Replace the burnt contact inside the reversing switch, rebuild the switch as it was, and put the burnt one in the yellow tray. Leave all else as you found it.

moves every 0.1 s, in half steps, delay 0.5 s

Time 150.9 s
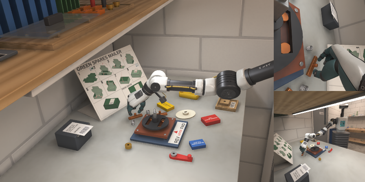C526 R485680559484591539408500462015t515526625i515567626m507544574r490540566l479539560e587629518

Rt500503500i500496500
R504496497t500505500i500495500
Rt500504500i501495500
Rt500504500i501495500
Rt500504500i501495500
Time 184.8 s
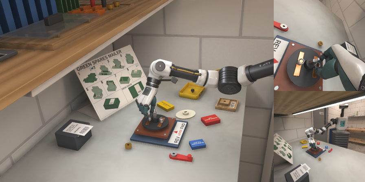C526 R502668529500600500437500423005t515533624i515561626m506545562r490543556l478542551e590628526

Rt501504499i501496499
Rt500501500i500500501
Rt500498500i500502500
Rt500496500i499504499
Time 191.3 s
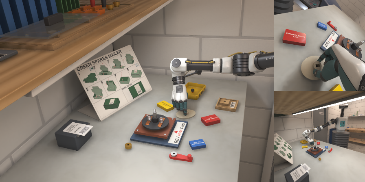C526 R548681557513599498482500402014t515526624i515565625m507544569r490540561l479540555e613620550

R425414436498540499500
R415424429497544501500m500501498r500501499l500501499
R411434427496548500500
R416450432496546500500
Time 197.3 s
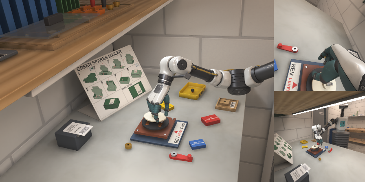C526 R517658503504600496436499423027t515518624i516576626m506544574r490540566l479539560e603639528

R512534472500492500500
R506516488500496500500
hold
hold
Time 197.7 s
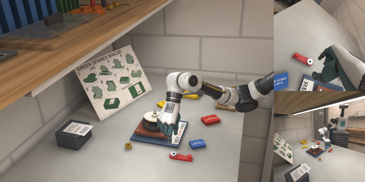C526 R525669482501600500456500410027t515518624i516576626m506544574r490540566l479539560e607650514

R503516499t500501500i500498500
R503534499i499500500
R503540499
R501528498
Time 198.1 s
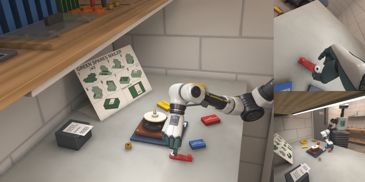C526 R527675477500600500461500408027t515518624i516576626m506544574r490540566l479539560e608653510

R501516498
hold
hold
hold
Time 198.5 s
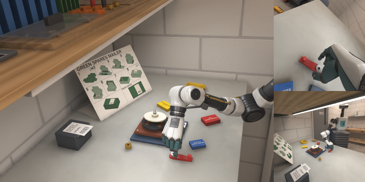C526 R527681477500600500461500408026t515519624i515575626m506544574r490540566l479539560e610654509

Rt499504500i500494500
hold
Rt500504501i500494500
Rt500503501i500494500
Rt500504500i500494500
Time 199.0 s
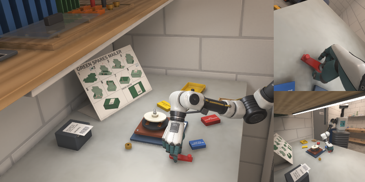C526 R527683477500600500461500408026t515519624i515575626m506544574r490540566l479539560e610655508

Rt500506500i500493500
Rt500506500i501493500
R503498499t501505499i501494499
Rt501513496i502486495m500500498r500500498l500500498
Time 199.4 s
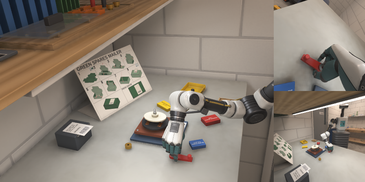C526 R527683477500600500461500408017t515523625i515568626m507544574r490540566l479539560e610655508

Rt502521493i504478492m500500497r500500497l501500497
R503494499t502524492i504477491m500500497
R501488498t502525492i504477491m500500497r500500497l501501497
R499474502m500500497r500500497
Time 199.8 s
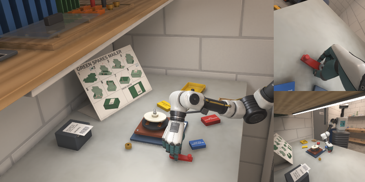C526 R527683477500600500461500408013t515526625i515565626m507544574r490540566l479539560e610655508

R497456510m500500497r500500497l500500498
R493438530502498501500t503524492i502476491m500500497r500500497l500500498
R485426555
R478418578t504524492m500500497r500501497l500501498
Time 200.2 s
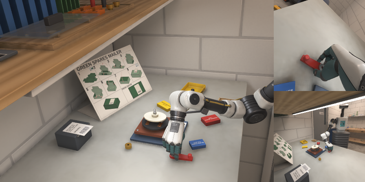C526 R527682478500600500461500408012t515527624i517563626m507544570r490540562l479540556e610654508

R473418592
R471422600m500500497l500501498
R469426603m500501498r499501499
R472436598
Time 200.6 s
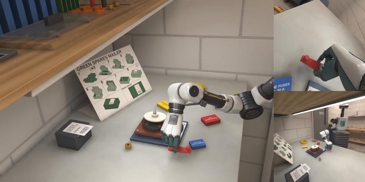C526 R525671484500600500462500407012t514527624i515564626m507544567r491540559l479540553e606649516

R473446587500498500500
R477462576m500500499r500502499l500501500
R481480562
R489496544
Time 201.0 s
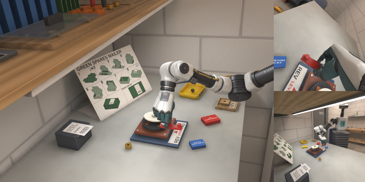C526 R518655507500600500462500407012t515527624i515564626m507545563r490541557l478541551e600634529

R497512523
R500516509
hold
hold
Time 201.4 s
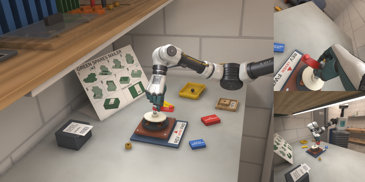C526 R513649521500600500463500407012t515527624i515564626m507545563r490543556l478542551e593625532

hold
R505496496498498499500
R505496496496496500500
hold
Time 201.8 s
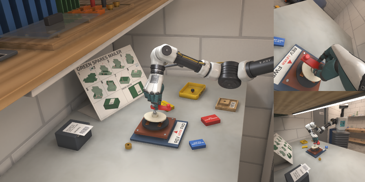C526 R512652524500600500463500407012t515527624i515564626m507545562r490543556l478542551e593624531

R503500499500498500500
R503506499
R504512497
R504514497
